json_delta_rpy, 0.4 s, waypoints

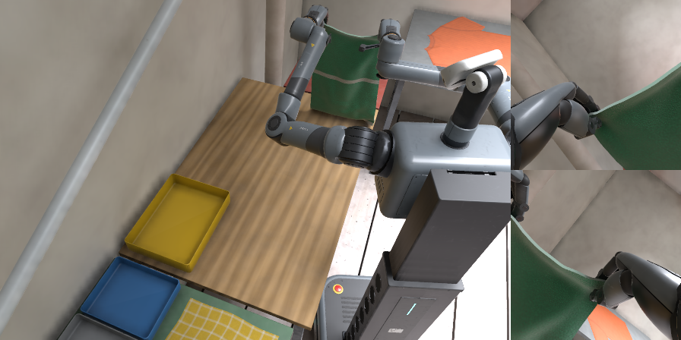R 670 70 446, 63 -11 -77, 76 -14 64, 0, tips 13 38 124, 24 49 125, 6 54 128, -13 48 121. L 745 286 449, 60 -22 -77, -72 27 -64, 0, tips 16 -43 121, 24 -55 124, 6 -55 124, -13 -49 121. Base. Camera -694 451 1234, 66 4 -75, 6 -100 0

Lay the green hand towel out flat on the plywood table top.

{"right": {"position": {"x": -115.9, "y": 40.1, "z": -95.9}, "rotation": {"roll": 0.4, "pitch": 1.9, "yaw": -0.1}, "thumb": {"thumb_x": 9.1, "thumb_y": 39.9, "thumb_z": -22.1}, "index": {"index_x": -1.8, "index_y": -22.0, "index_z": -11.5}, "middle": {"middle_x": 0.0, "middle_y": -19.0, "middle_z": -10.2}, "ring": {"ring_x": 0.5, "ring_y": 0.2, "ring_z": -0.3}}, "left": {"position": {"x": -114.5, "y": 39.3, "z": -97.4}, "rotation": {"roll": 0.9, "pitch": 1.8, "yaw": -0.5}, "thumb": {"thumb_x": 6.0, "thumb_y": -31.8, "thumb_z": -18.1}, "index": {"index_x": -2.0, "index_y": 21.7, "index_z": -11.2}, "middle": {"middle_x": 0.0, "middle_y": 10.8, "middle_z": -5.4}, "ring": {"ring_x": -0.1, "ring_y": 0.1, "ring_z": 0.0}}}
